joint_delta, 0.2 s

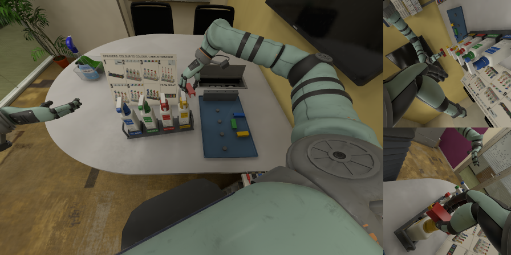R joints 69 67 -56 92 141 -84 -30, 492 -207 288, 0 0 -100, 2 100 0, 20, tips 13 24 104, 20 57 105, 6 57 105. L joints 31 71 -21 110 132 -41 -113, 520 217 340, 87 -35 -35, 38 93 0, 73, tips 13 3 104, 18 -82 105, 3 -82 105. Torso joints 285. Base. Head -24 53. Camera 103 -30 650, 49 -24 -84, -40 -92 3

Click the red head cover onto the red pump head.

R544441476493426553600485t502517494i499491497m499490496 L500500500499501499500500t500500500i500500500m500499500 B500500500
